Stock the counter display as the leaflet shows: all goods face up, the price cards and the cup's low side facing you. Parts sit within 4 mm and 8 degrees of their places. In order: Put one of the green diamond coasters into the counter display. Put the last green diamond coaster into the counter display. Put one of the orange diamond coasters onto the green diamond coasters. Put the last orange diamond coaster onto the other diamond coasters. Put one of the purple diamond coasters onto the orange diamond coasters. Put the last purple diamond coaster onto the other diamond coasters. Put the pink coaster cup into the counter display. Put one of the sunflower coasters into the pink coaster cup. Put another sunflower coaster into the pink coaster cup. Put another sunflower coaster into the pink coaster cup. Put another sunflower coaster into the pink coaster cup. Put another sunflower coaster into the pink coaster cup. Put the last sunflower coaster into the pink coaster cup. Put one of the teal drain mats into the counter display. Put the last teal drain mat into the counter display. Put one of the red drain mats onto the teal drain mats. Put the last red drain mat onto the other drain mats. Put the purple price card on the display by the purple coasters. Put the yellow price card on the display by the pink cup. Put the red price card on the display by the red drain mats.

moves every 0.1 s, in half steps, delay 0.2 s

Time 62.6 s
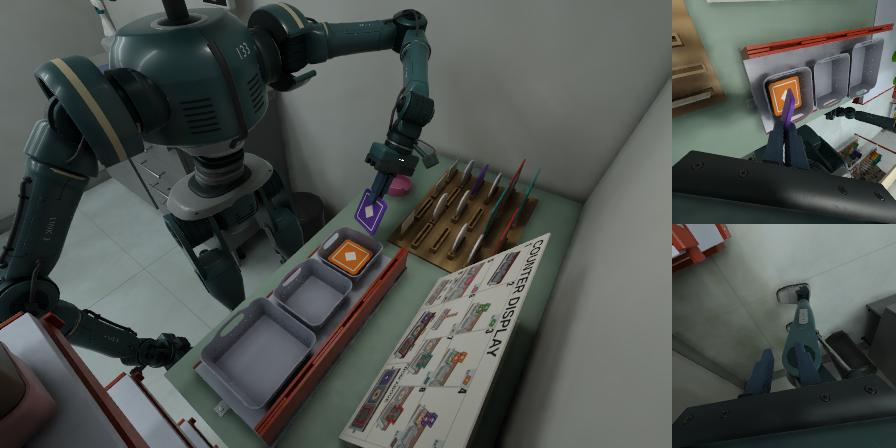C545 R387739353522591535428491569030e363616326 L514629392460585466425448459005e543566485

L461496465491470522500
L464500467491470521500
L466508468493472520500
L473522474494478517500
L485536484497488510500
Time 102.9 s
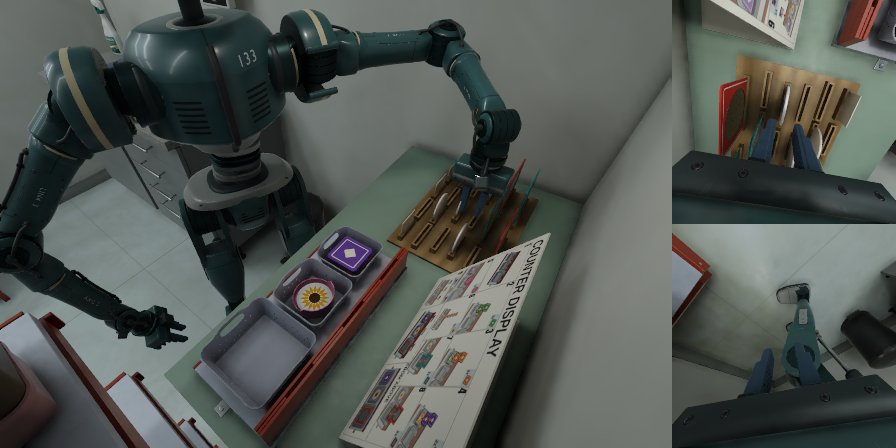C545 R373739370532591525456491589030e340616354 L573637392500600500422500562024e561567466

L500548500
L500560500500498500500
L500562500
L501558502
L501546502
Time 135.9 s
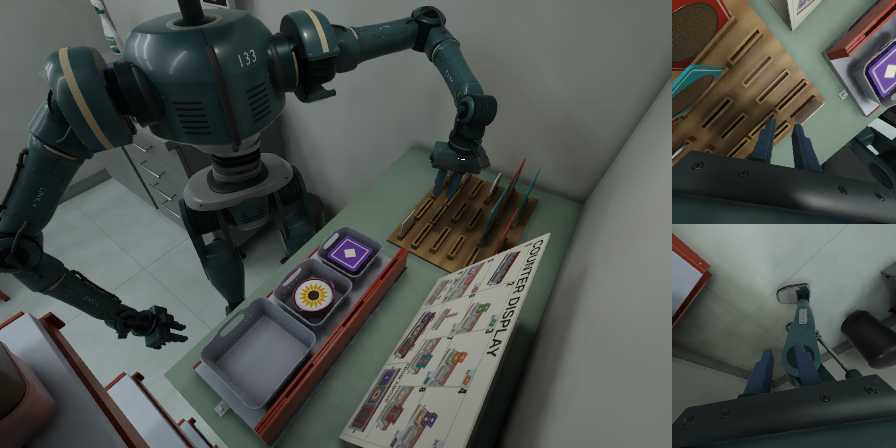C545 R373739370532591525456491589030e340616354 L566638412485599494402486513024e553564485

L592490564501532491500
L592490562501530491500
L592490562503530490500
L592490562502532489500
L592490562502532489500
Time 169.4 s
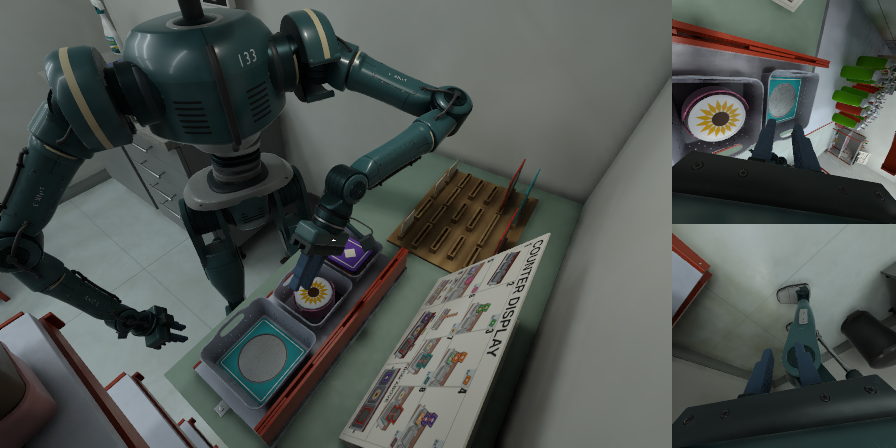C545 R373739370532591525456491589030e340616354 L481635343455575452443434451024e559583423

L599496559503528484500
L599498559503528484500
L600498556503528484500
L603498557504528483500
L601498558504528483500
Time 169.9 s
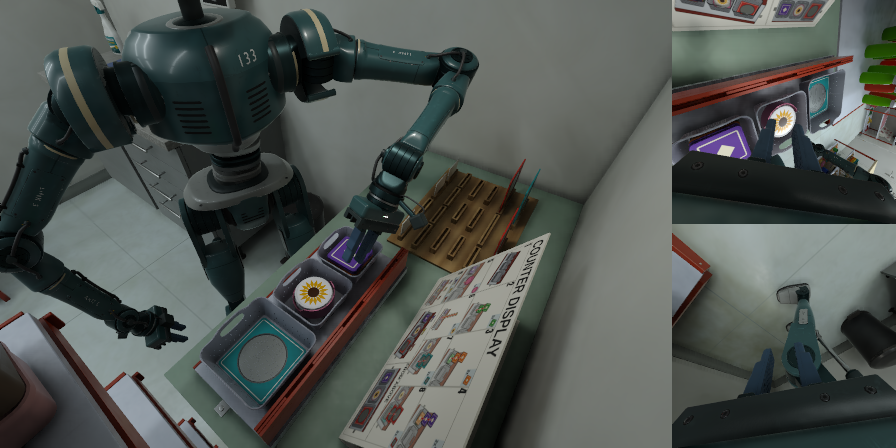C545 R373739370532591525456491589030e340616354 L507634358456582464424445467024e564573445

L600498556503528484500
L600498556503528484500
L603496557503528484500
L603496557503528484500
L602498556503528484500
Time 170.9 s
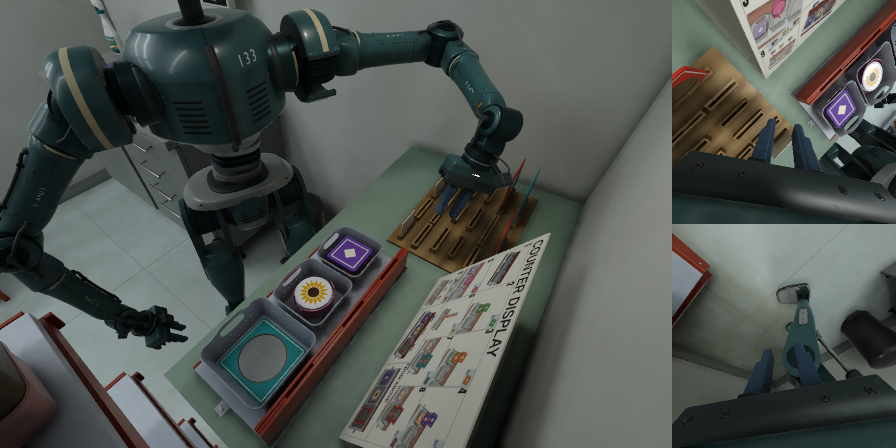C545 R373739370532591525456491589030e340616354 L562632388469594487405470509024e560568468

L602498556502528482500
L602496556502528482500
L605496557503528484500
L604496555503526484500
L603496553503526484500
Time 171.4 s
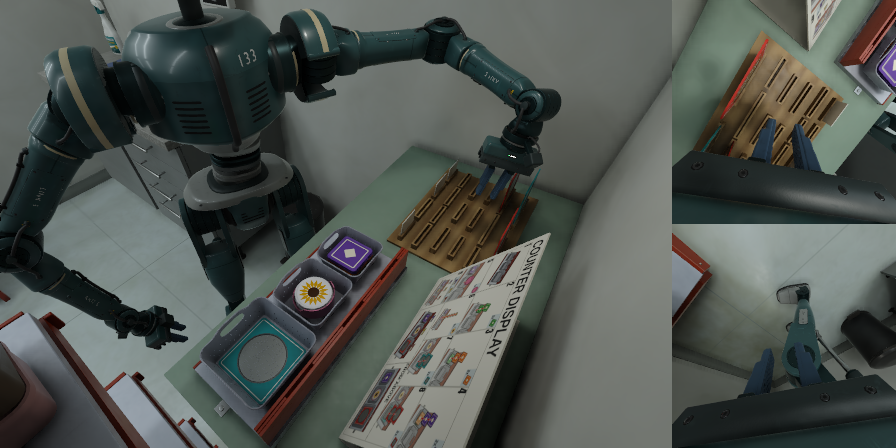C545 R373739370532591525456491589030e340616354 L589632403481598494407484533024e560567470

L604496555502528482500
Re500502500 L601496554502528482500e506496481
L601498552503526484500
L594500546503524484500
L565518531502518489500
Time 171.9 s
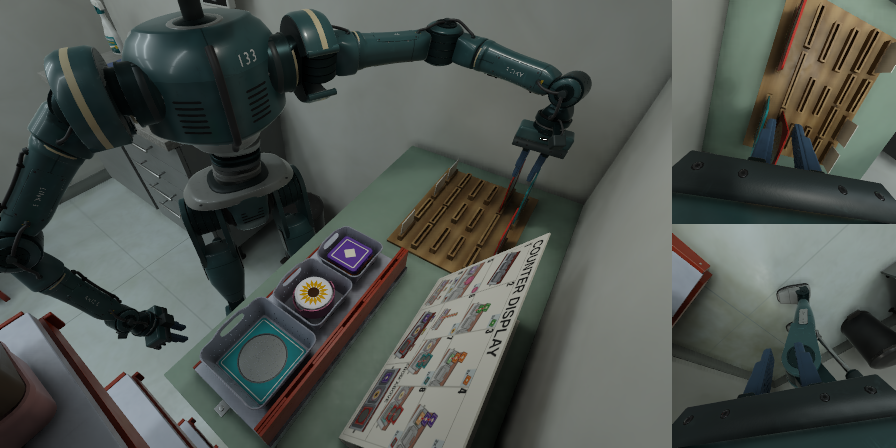C545 R373739370532591525456491589030e340616354 L616630417494600499416496554024e561567466

L536530516502510493500
L515524505500504496500
hold
hold
hold
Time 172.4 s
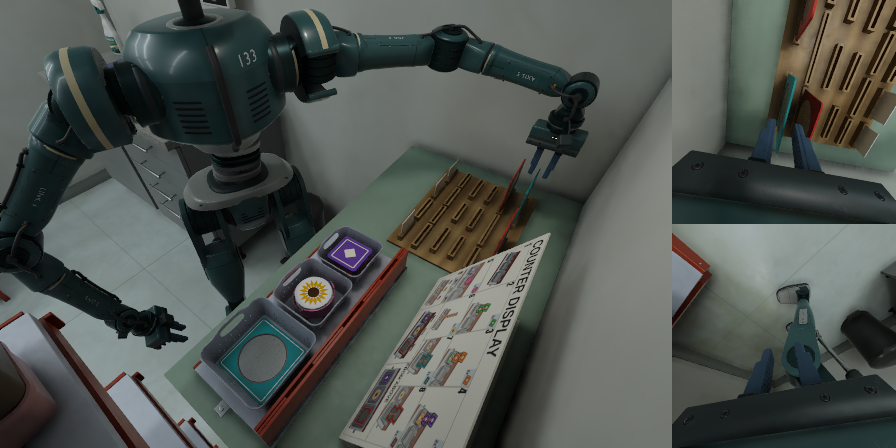C545 R373739370532591525456491589030e340616354 L626635422500600500421500562024e562568461

L502522499
L503542501
L503546501498500501500
L503538501
L502522499
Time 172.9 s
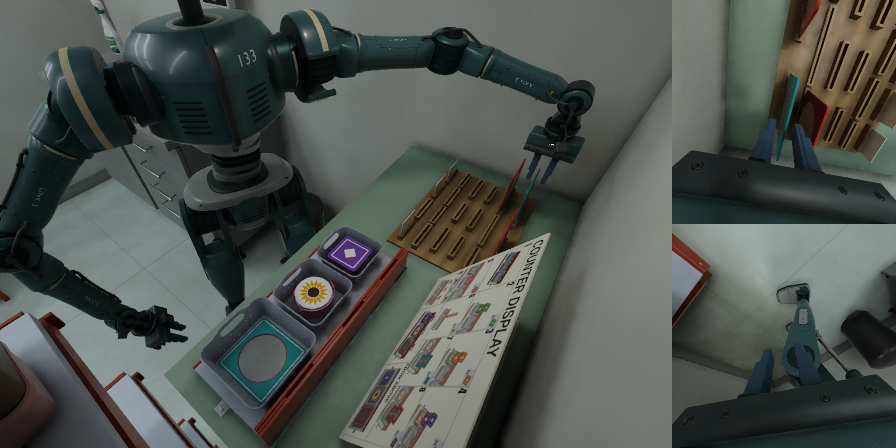C545 R373739370532591525456491589030e340616354 L626642422500600500421500562024e562570460

hold
hold
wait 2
L501500502500500500476
hold
hold
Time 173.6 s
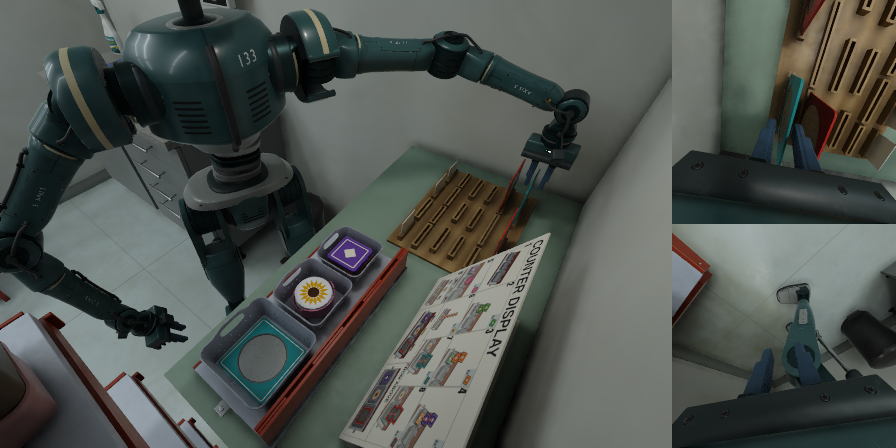C545 R373739370532591525456491589030e340616354 L627644422500600499421500562023e563571459

hold
hold
hold
L500496500
L500470500
L497438499
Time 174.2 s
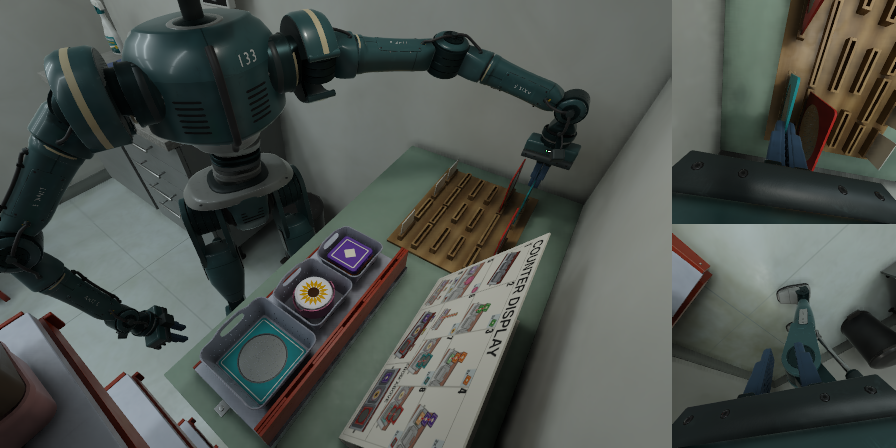C545 R373739370532591525456491589030e340616354 L627644422500600499421500562002e563571459

L497412499
L500398500
L500392500
L497392499
L487396494501496502500
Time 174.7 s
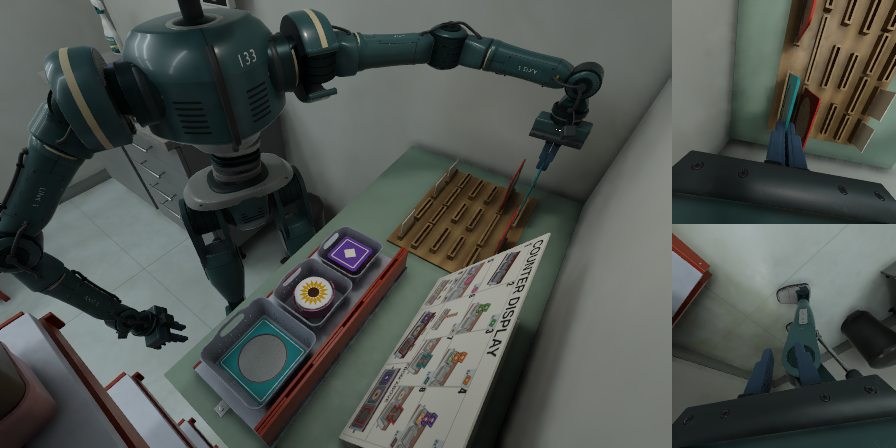C545 R373739370532591525456491589030e340616354 L627624422500600499421501562002e562566463

L473406485500492504500
L445442467500486506500
L418480454499480509500
L406506448500478511500
L402516445498476511500
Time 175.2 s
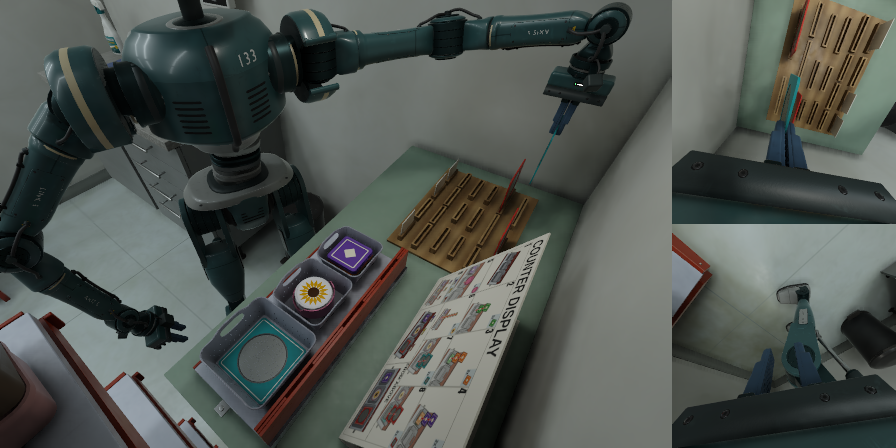C545 R373739370532591525456491589030e340616354 L618602418497600499417498556002e561563465

L402522443498476511500
L402522443498474511500
L402522443499474513500
L402522443497476514500
L402522443496476512500
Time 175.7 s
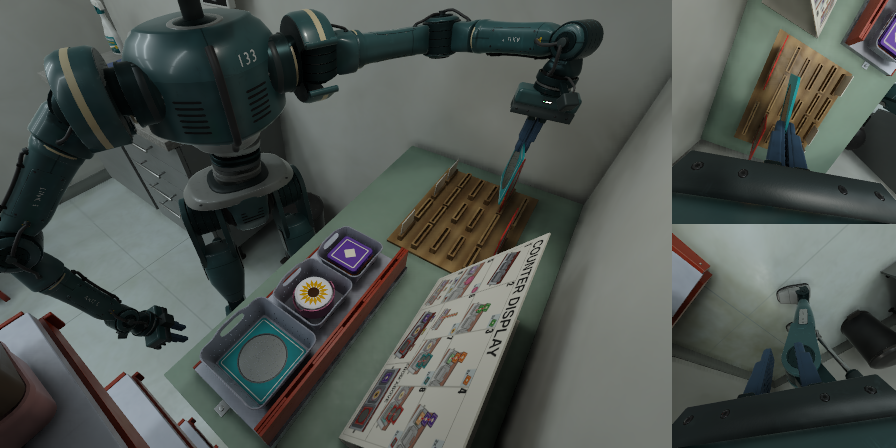C545 R373739370532591525456491589030e340616354 L593606403489599496407491536002e560564470

L402522443498476511500
Re500500500 L402522443499476513500e505496485
L402522443497476514500
L403518442496476512500
L402522443499476513500
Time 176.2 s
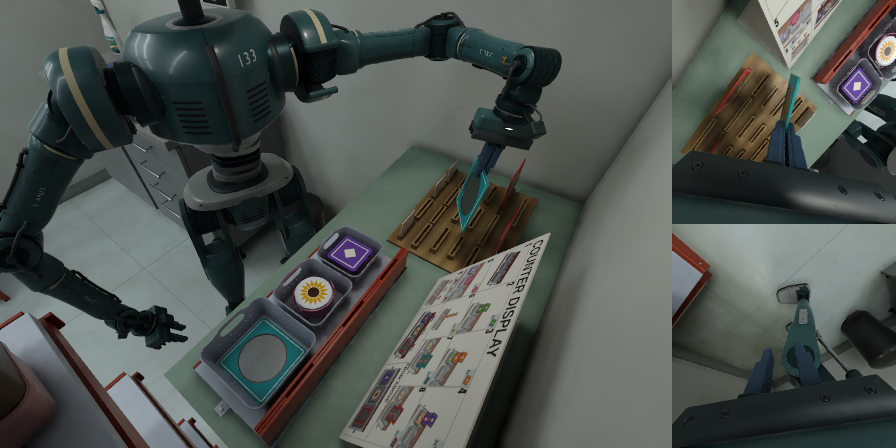C545 R373739370532591525456491589030e340616354 L567612389480598492403481515002e561564467

L402520443497476514500
L402520443497476514500
L403518442497474514500
L403518442497474514500
L404520444495476515500e507502450
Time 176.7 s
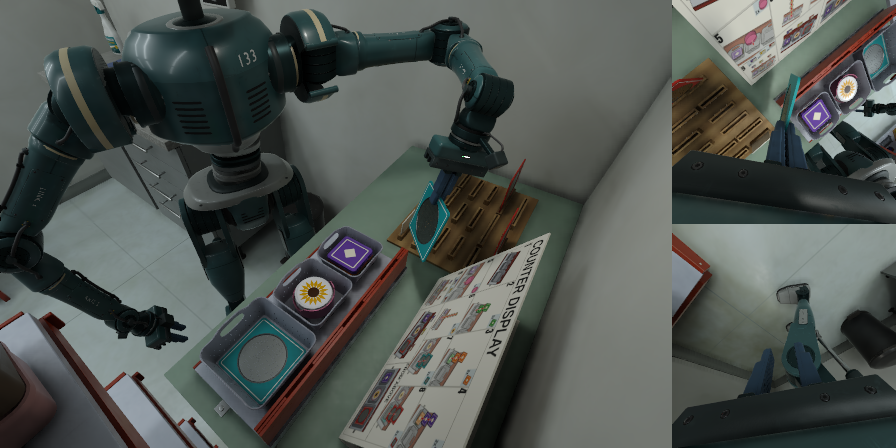C545 R373739370532591525456491589030e340616354 L541617374471595484405470494002e563566457

L404520444495476515500e504504447
L405518442496476517500
L405518442496476517500
L405518442496476517500
L406518443495476515500
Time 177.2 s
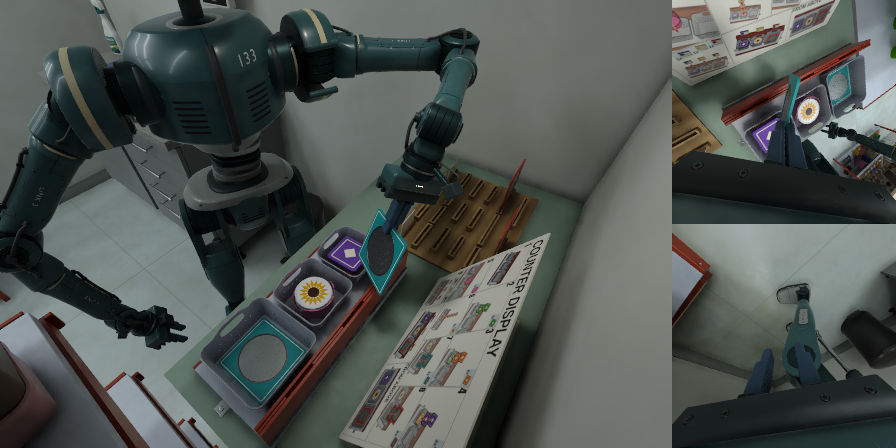C545 R373739370532591525456491589030e340616354 L515622359463589474413457474002e564569442

L406518443494476517500
L405518442494474517500e482520423
L405518442496474517500e476522419
L407518439493476515500e470528420
L407518441493476515500e462538422
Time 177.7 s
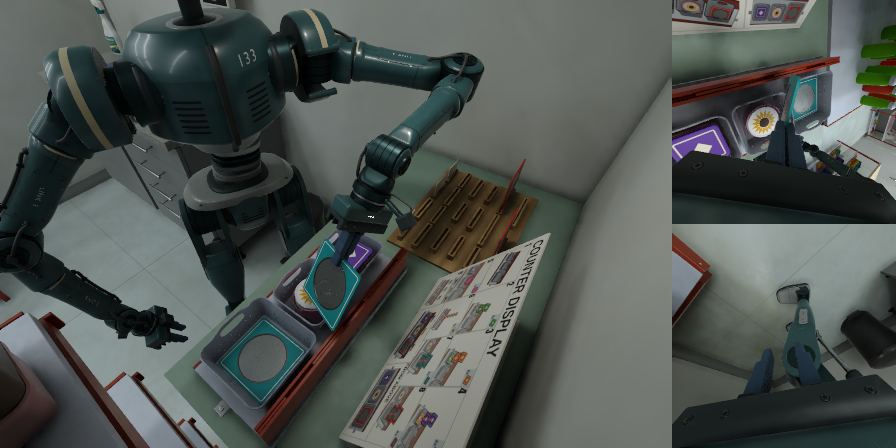C545 R373739371532591525456491589030e340616354 L490627344458582462429444458002e560574421

L408518443494474517500e455544425
L412518441496474517500
L419516445495478515500
L434514456495482510500
L455508470496486508500
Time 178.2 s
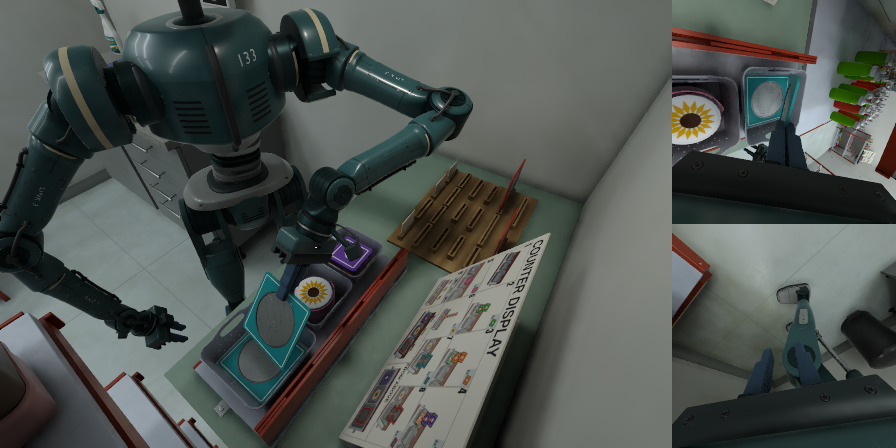C545 R373739370532591525456491589030e340616354 L465632329456574450448433447002e548586402

L477504483497492503500
hold
hold
hold
hold
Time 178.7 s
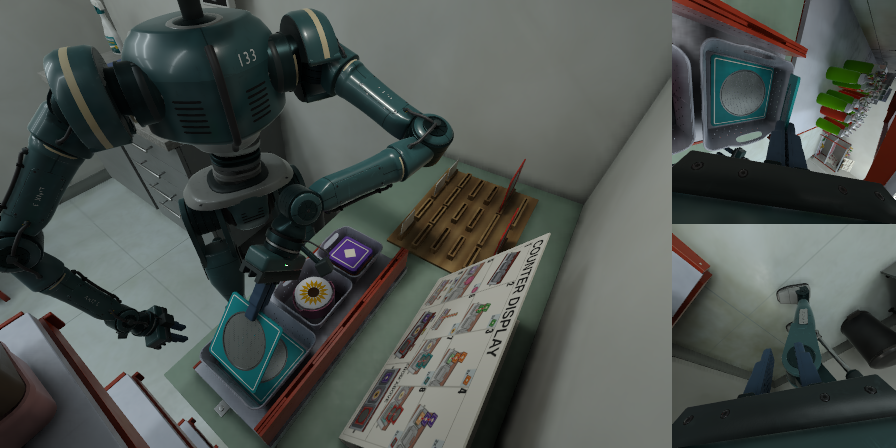C545 R373739370532591525456491589030e340616354 L456633324457571444456429445002e543591398

L502502499
Le504492499
hold
hold
hold
L501518502
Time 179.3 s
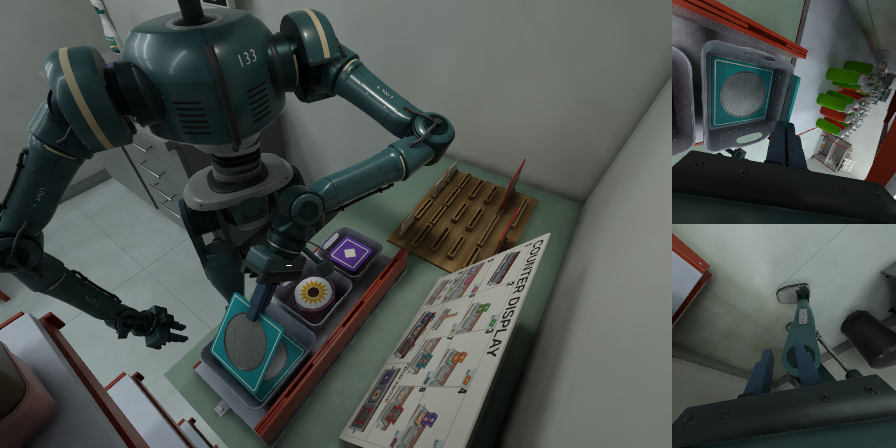C545 R373739370532591525456491589030e340616354 L457633324457571444456429445002e543590398

L501538502501500502500
L501550502
L502548499
L501544502502500499500
L501534502e494512502
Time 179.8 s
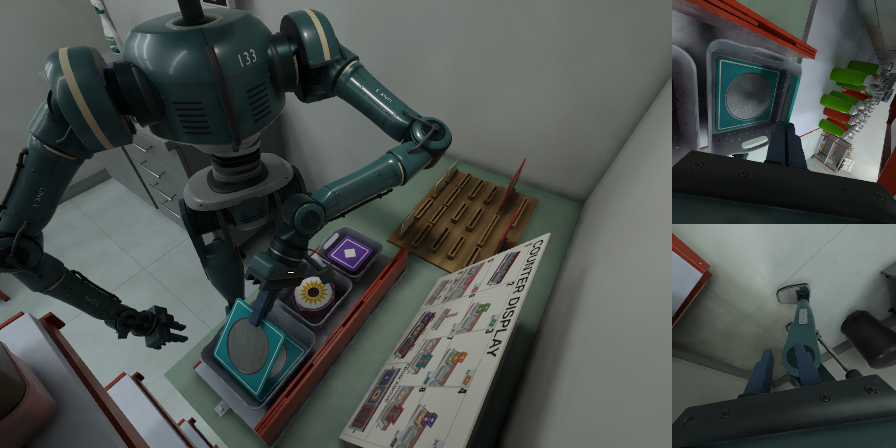C545 R373739370532591525456491589030e340616354 L457641324456571445457429444002e542596400

L500520500e498504501
hold
hold
hold
L501502502502500499510
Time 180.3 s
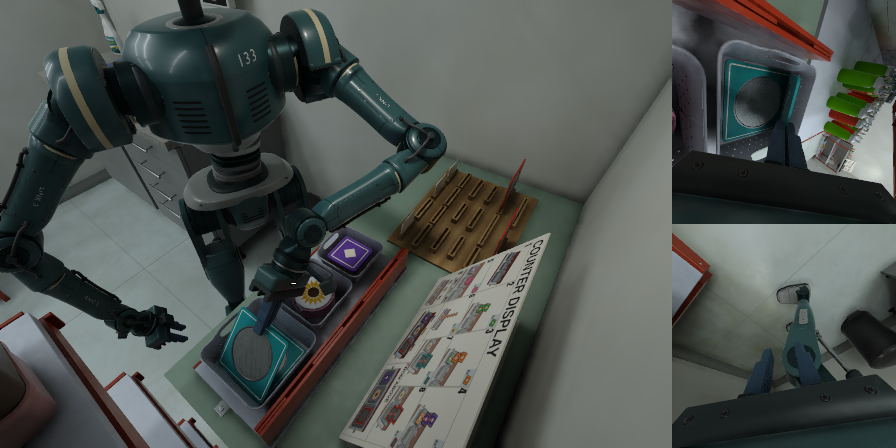C545 R373739370532591525456491589030e340616354 L457647324456571445457429444002e541597400

hold
hold
hold
L505504507
L517516523
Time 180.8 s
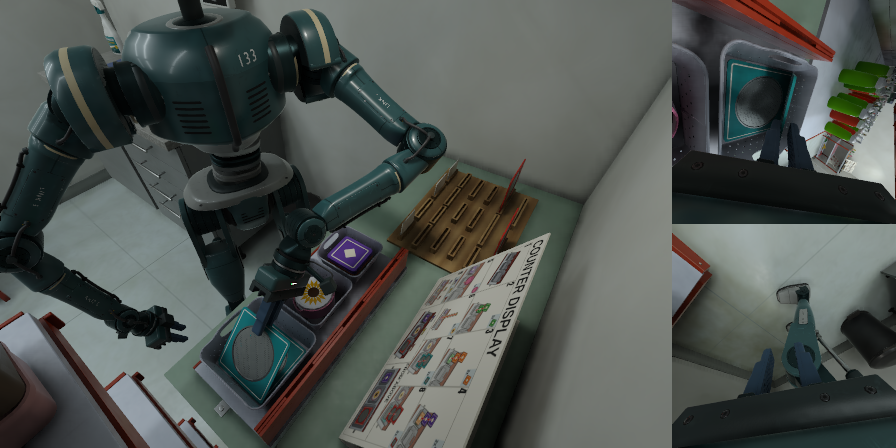C545 R373739371532591525456491589030e340616354 L457647324456571445456430444012e541597400

L529526536
L532528539
L525504533e525494531
L517456522e527470515
L511420513e526456505
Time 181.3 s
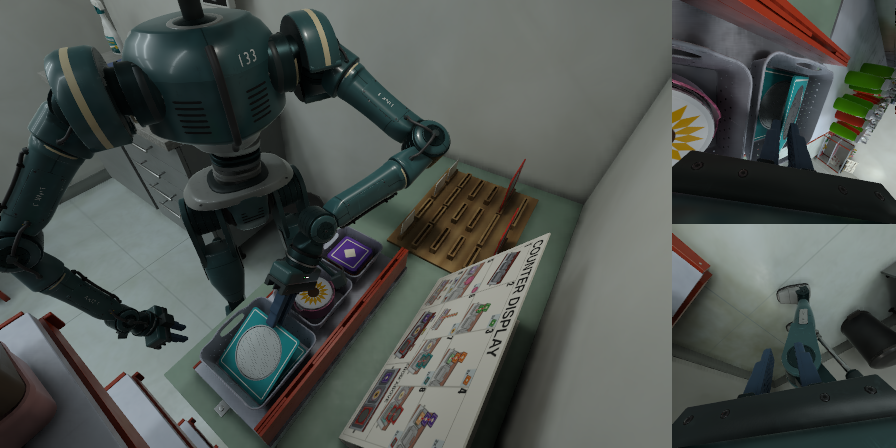C545 R373739370532591525456491589030e340616354 L463652332456571445457430444012e546599408

L509410512e524452502
L507432508e517462500
L503468503e508480499
L500492500
hold
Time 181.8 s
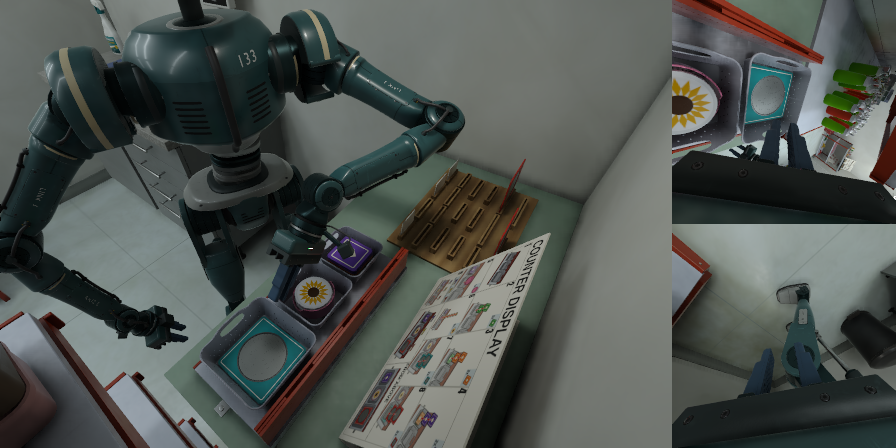C545 R373739371532591525456491589030e340616354 L466634335456571445456430444012e551589409

hold
L528498511500510496512
L558498523500520489500
L585496532501528485500e542438555
L594498539504532482500
L601496541503534480500
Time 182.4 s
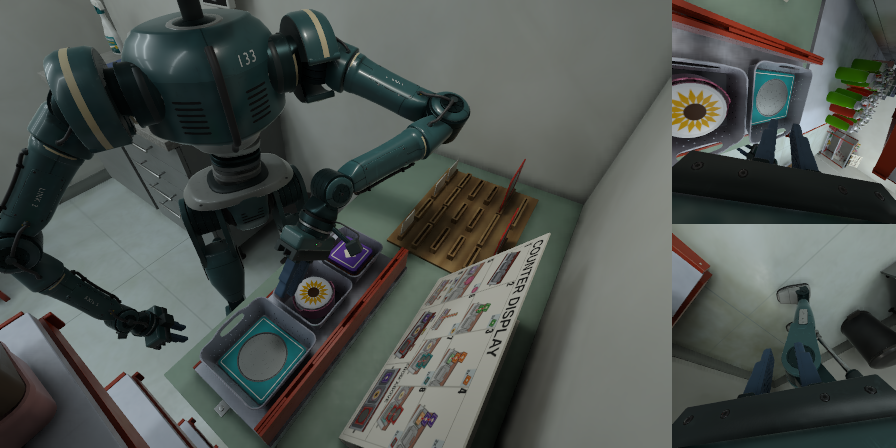C545 R373739370532591525456491589030e340616354 L473634338455574449448432448024e557582416

L602498543503534480500
L604496542503534480500
L603496540504536482500
L603496540503536480500
L603498540503534480500
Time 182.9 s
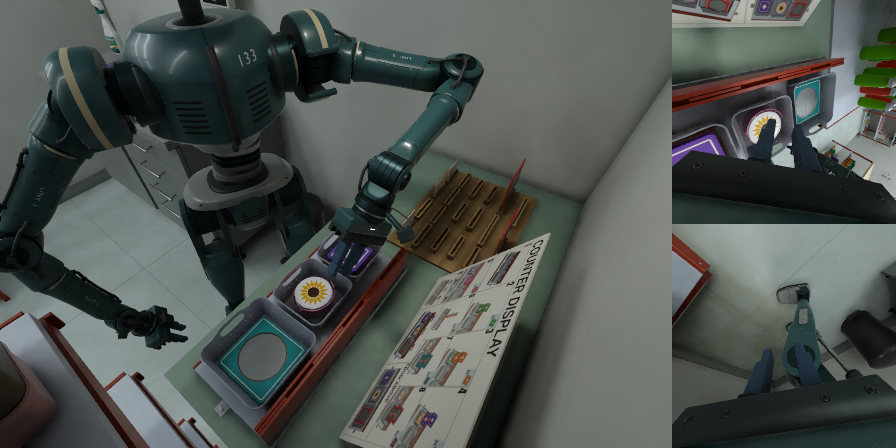C545 R373739370532591525456491589030e340616354 L500633349456583465424445467024e563572434

L603498540503534480500
L603498540503536480500e503480531
L604496538503536480500e502482527
L605496540503534480500
L605496540503534480500
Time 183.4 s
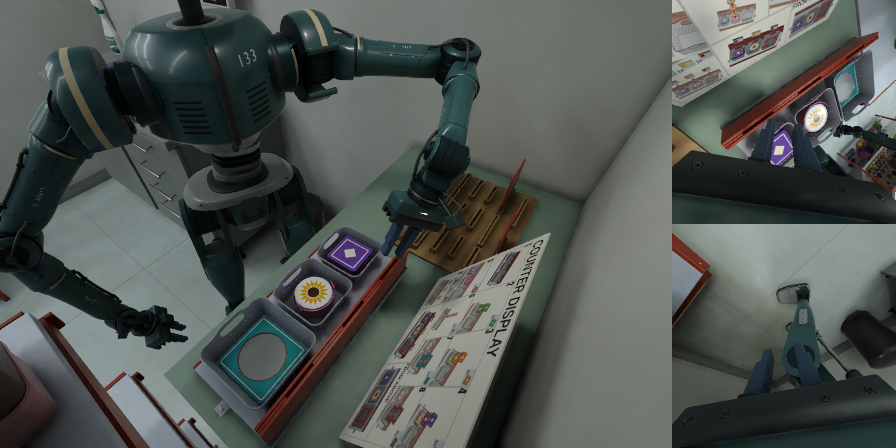C545 R373739371532591525456491589030e340616354 L528632359463591480408461493024e564568444

L605496540503534480500
L605496540503534480500
L607496539503534480500
L607496539503534480500
L606496537503534480500
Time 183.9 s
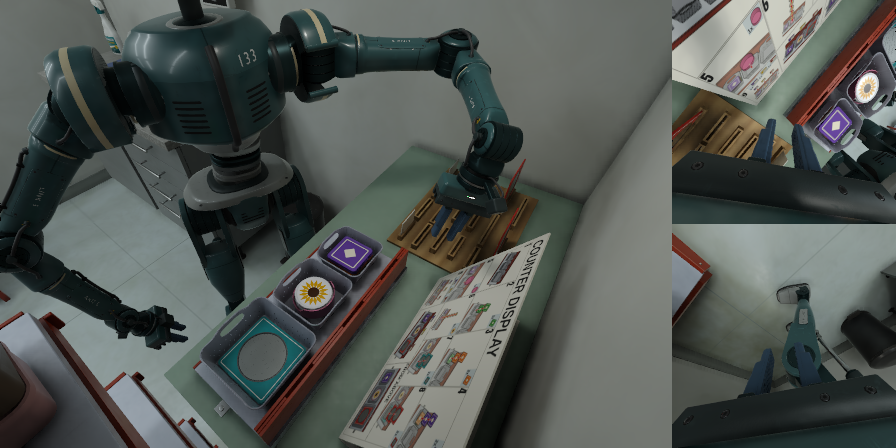C545 R373739370532591525456491589030e340616354 L556631370475596491405477522024e564567450

L604494538502534478500
L606494537502534478500e502490506
L601496537503534480500
L596500532502530482500
L567518524501522487500
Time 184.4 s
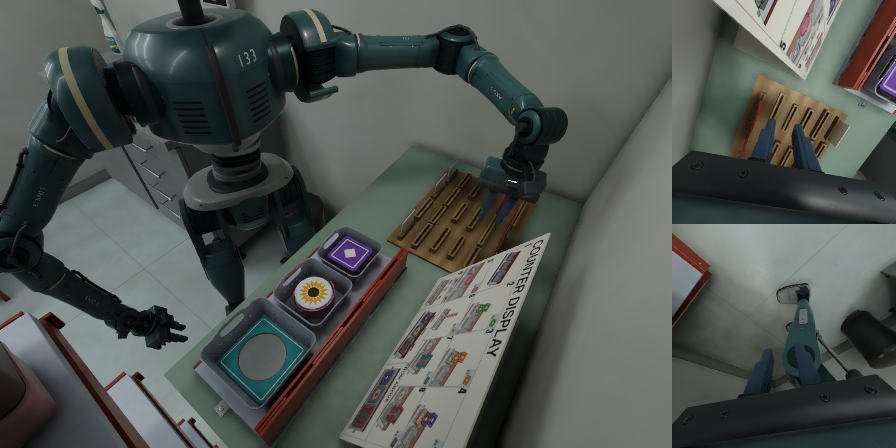C545 R373739371532591525456491589030e340616354 L584630380492600498414494550024e564566452

L537530512502512493500
L514524503
L504510500499502498500
L500502500
hold
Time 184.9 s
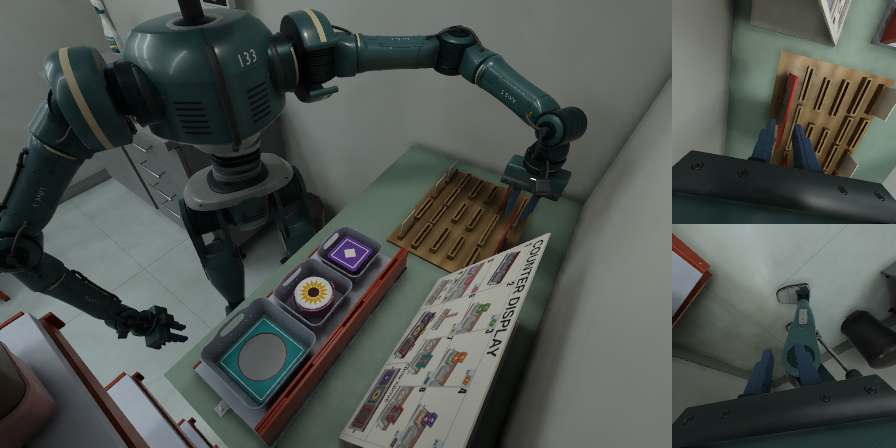C545 R373739370532591525456491589030e340616354 L597634384499600500421499561024e564567451

hold
hold
hold
L497498499
hold
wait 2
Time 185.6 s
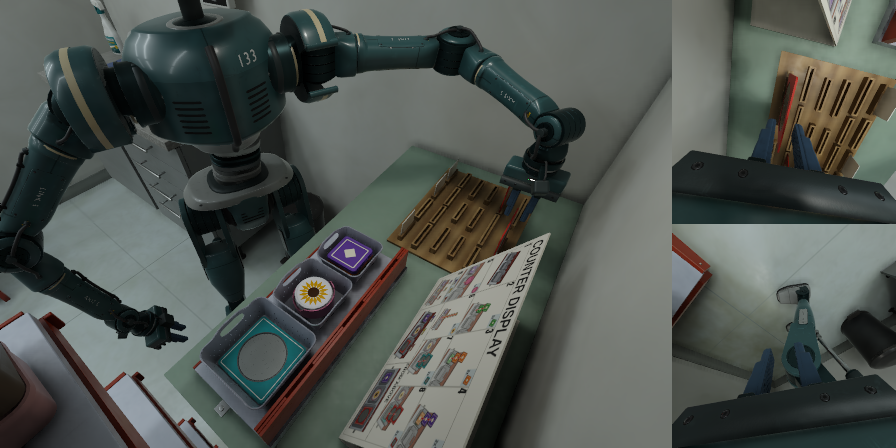C545 R373739370532591525456491589030e340616354 L596634384500600500421500562024e564567451

L501522502
L501544502
L501552502
L503542501
L502524499
L500510500
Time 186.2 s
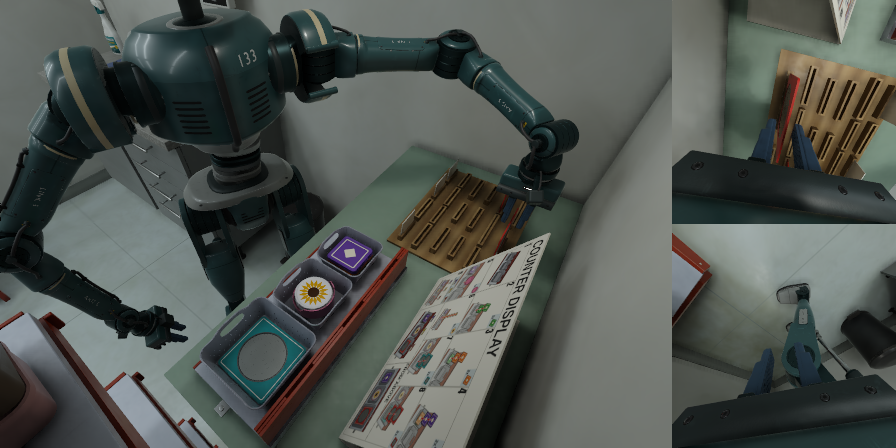C545 R373739370532591525456491589030e340616354 L596642384500600500421500562024e564569450

hold
hold
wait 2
L499498498500500500476
hold
hold
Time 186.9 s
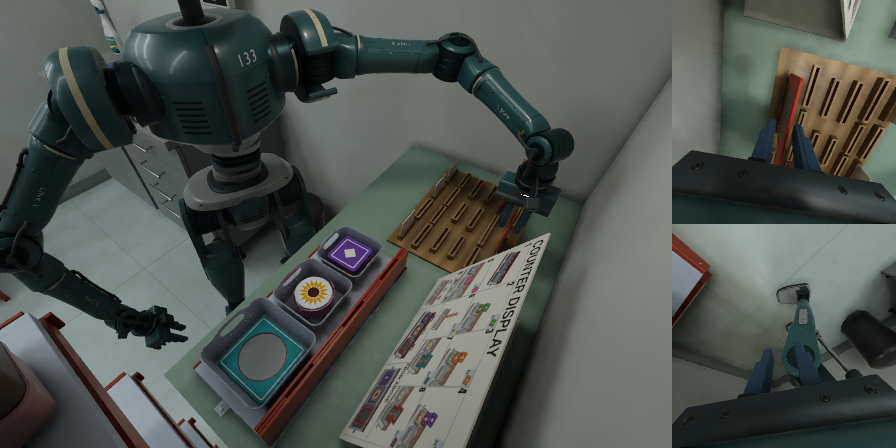C545 R373739370532591525456491589030e340616354 L596644384500600500421500562024e564570450

hold
hold
hold
hold
hold
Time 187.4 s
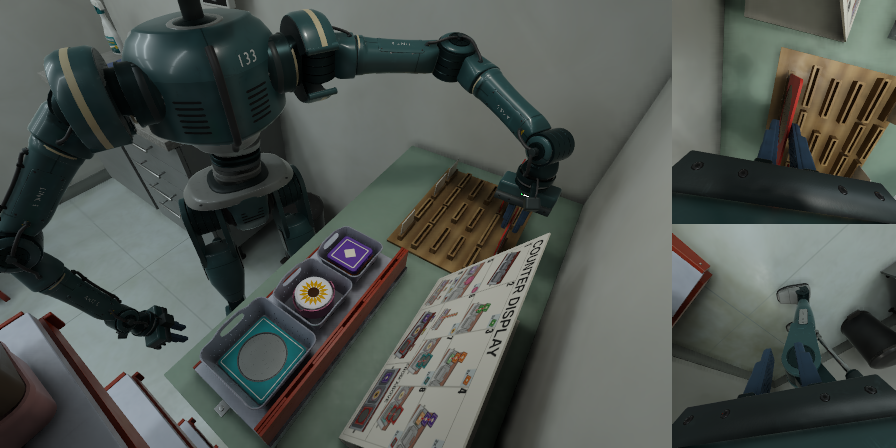C545 R373739370532591525456491589030e340616354 L596644384500600500421500562006e564570450

L500484500
L500454500
L500420500
L499400503
L499390503
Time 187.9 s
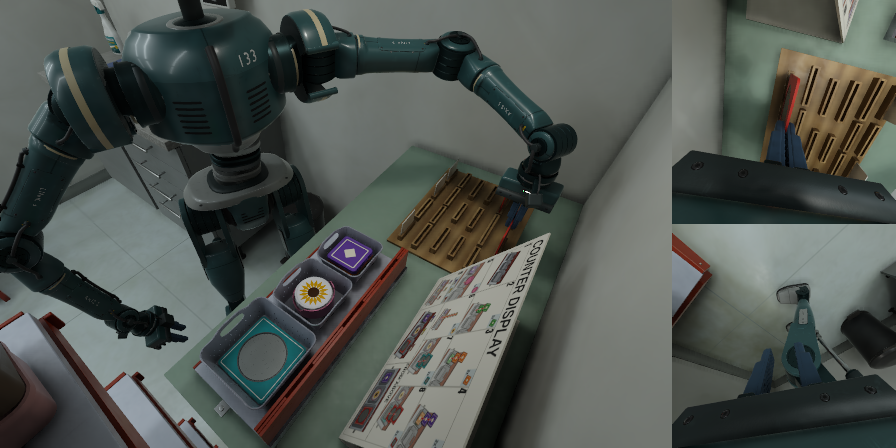C545 R373739370532591525456491589030e340616354 L596638384500600500421500562002e564567451

L500388500e498468501
L492390495501496502500
L474398488501492504500
L447430479500484506500
L419474466499474509500
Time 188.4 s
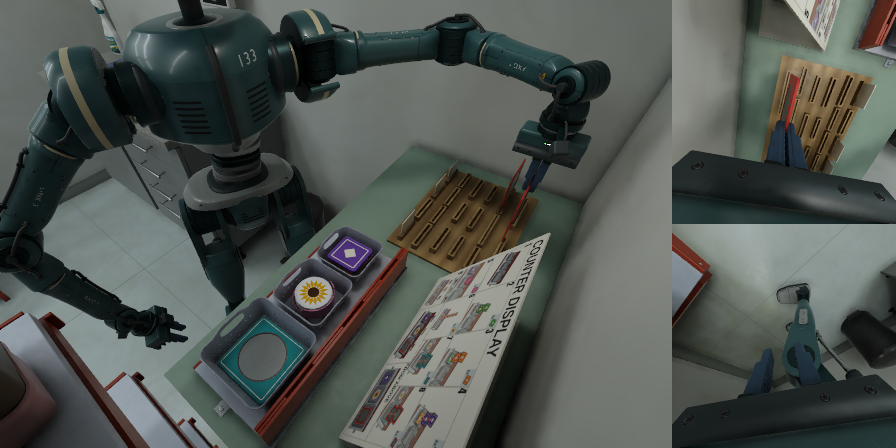C545 R373739370532591525456491589030e340616354 L595609383499600500420500560002e564560452

L402508460500470511500
L394522457498468511500
L394526457498468511500
L395528454498468511500e500498478
L395528454498468511500e501498474
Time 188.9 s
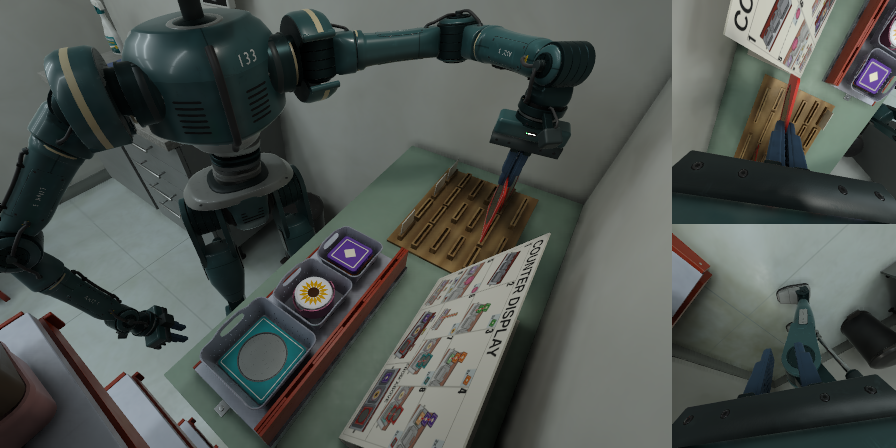C545 R373739370532591525456491589030e340616354 L572605374492600498408493539002e564561449

L396526456498468511500
L396526456497468514500
L396526456497468514500
L396524456495468515500
L395524454496468517500
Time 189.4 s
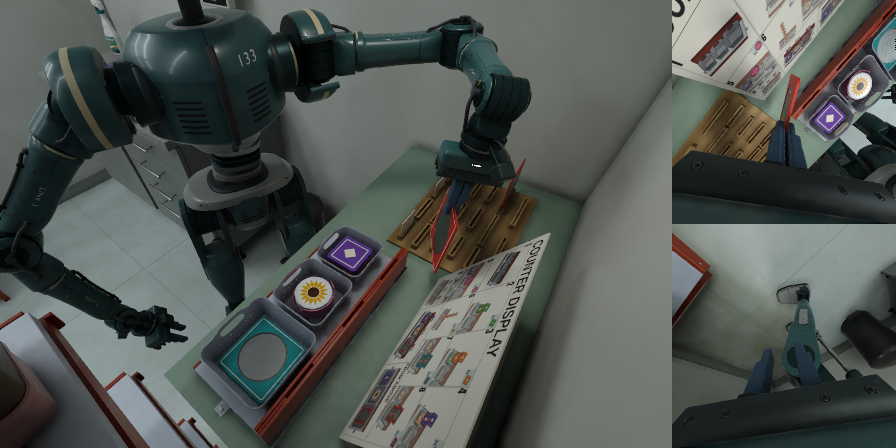C545 R373739370532591525456491589030e340616354 L544613363482598493402483511002e564562441

L395526454496466518500
L395526454494468519500e493510453
L395524454493468520500e491508452
L395524454493468520500
L397524453493468522500
